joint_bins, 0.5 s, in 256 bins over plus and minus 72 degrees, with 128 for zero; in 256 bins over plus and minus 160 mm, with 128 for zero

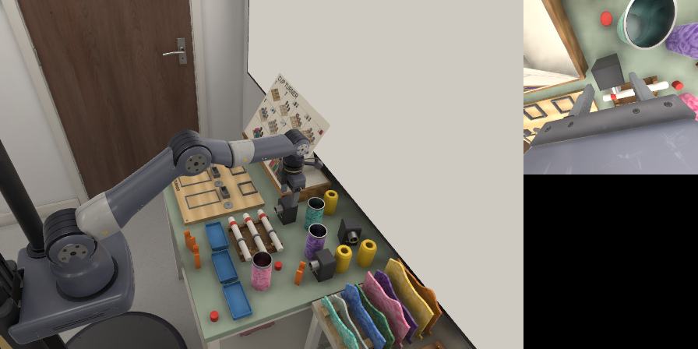R joints -6 68 27 0 84 5, 716 69 116, 0 0 -100, 3 -100 0, 66. Torso joints 538. Base. Camera 258 -722 977, 31 70 -65, 93 -37 5

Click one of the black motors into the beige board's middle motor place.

128 134 132 128 118 128 153 128 128 128 128
